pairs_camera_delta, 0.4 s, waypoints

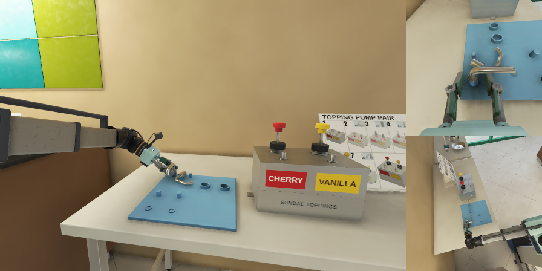R -126 141 766, 82 57 0, -14 21 -97, 42. Base. Camera 1100, 1 -98 -19

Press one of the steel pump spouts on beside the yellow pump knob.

position x=+2 y=+2 z=+1 rotation rx=+0.5 ry=-0.7 rz=+0.0 grip=-40 | base forward=+0 left=+0 turn_left=+0.0
